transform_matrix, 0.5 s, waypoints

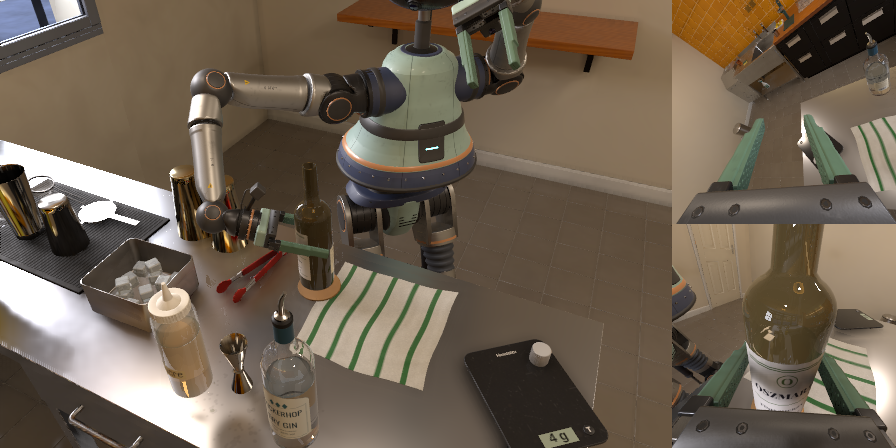R 372 -364 134, 32 91 -27, 95 -33 1, 76. L 549 -147 530, 84 -27 -47, -52 -65 -56, 52. Camera 1181 -593 821, -75 24 -61, 32 95 -2
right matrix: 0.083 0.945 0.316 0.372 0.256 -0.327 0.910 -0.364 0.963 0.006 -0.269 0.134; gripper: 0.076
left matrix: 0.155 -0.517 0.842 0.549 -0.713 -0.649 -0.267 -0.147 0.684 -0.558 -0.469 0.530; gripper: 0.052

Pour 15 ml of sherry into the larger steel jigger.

right matrix: 0.097 0.933 0.348 0.381 0.271 -0.361 0.892 -0.363 0.958 0.007 -0.288 0.148; gripper: 0.066
left matrix: 0.155 -0.517 0.842 0.548 -0.712 -0.649 -0.267 -0.146 0.684 -0.558 -0.469 0.530
